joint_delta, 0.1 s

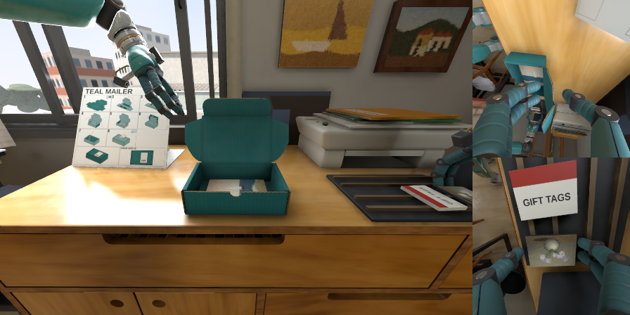R joints 54 78 -46 81 85 -82 17, 480 -485 27, 0 -1 -100, 100 -5 0, 84, tips 0 -52 146, 12 49 147, -12 50 147. L joints 91 43 -53 45 107 -93 -156, 615 149 179, -10 -51 -85, 99 -1 -11, 34, tips 0 26 145, 12 -25 147, -12 -25 146. Torso joints 464. Base. Head 0 23. Camera 199 0 228, 92 0 -39, 0 -100 0

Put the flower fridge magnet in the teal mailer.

R502496498495499497498503t500500500i500504500m500501500 L502499500498500499499499t500501499i500500500m500500500 B500500500 E500499
